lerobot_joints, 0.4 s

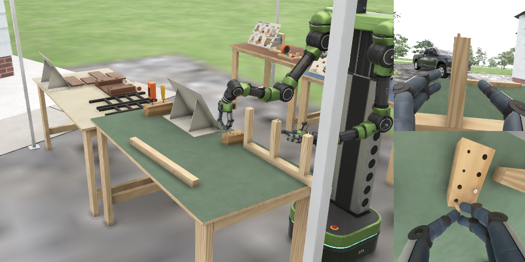R joints 3 35 74 -24 -89 -112, 710 -264 900, 10 23 -97, -33 93 18, 0, tips 0 -7 144, 12 9 147, -12 3 144. L joints -16 -14 96 130 -30 -48, 572 75 946, 96 3 26, 3 -100 1, 59, tips 0 39 145, 12 -38 147, -12 -38 147. Torso joints 600. Base. Camera 2020 1618 1815, -47 -79 -38, -86 51 0
{"right_j1.pos": 2.7, "right_j2.pos": 35.2, "right_j3.pos": 73.5, "right_j4.pos": -24.1, "right_j5.pos": -88.9, "right_j6.pos": -112.0, "right_grip.pos": 0, "right_thumb_x.pos": 0.0, "right_thumb_y.pos": -7.4, "right_thumb_z.pos": 144.2, "right_index_x.pos": 11.5, "right_index_y.pos": 8.7, "right_index_z.pos": 146.9, "right_middle_x.pos": -11.5, "right_middle_y.pos": 3.0, "right_middle_z.pos": 144.2, "left_j1.pos": -16.5, "left_j2.pos": -13.5, "left_j3.pos": 96.3, "left_j4.pos": 129.7, "left_j5.pos": -29.8, "left_j6.pos": -48.5, "left_grip.pos": 47, "left_thumb_x.pos": 0.0, "left_thumb_y.pos": 38.8, "left_thumb_z.pos": 145.4, "left_index_x.pos": 11.5, "left_index_y.pos": -37.6, "left_index_z.pos": 146.6, "left_middle_x.pos": -11.5, "left_middle_y.pos": -37.9, "left_middle_z.pos": 146.9, "t1.pos": 599.6, "forward.pos": 0.0, "left.pos": 0.0, "turn_left.pos": 0.0}

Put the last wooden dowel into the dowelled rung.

{"right_j1.pos": 6.1, "right_j2.pos": 35.6, "right_j3.pos": 81.6, "right_j4.pos": -27.9, "right_j5.pos": -97.9, "right_j6.pos": -120.4, "right_grip.pos": 0, "right_thumb_x.pos": 0.0, "right_thumb_y.pos": -0.7, "right_thumb_z.pos": 141.3, "right_index_x.pos": 11.5, "right_index_y.pos": -1.4, "right_index_z.pos": 142.9, "right_middle_x.pos": -11.5, "right_middle_y.pos": 2.3, "right_middle_z.pos": 144.1, "left_j1.pos": -16.5, "left_j2.pos": -13.5, "left_j3.pos": 96.3, "left_j4.pos": 129.7, "left_j5.pos": -29.8, "left_j6.pos": -48.5, "left_grip.pos": 47, "left_thumb_x.pos": 0.0, "left_thumb_y.pos": 39.1, "left_thumb_z.pos": 145.5, "left_index_x.pos": 11.5, "left_index_y.pos": -38.0, "left_index_z.pos": 146.7, "left_middle_x.pos": -11.5, "left_middle_y.pos": -38.3, "left_middle_z.pos": 146.9, "t1.pos": 599.5, "forward.pos": 0.0, "left.pos": -0.1, "turn_left.pos": 0.0}
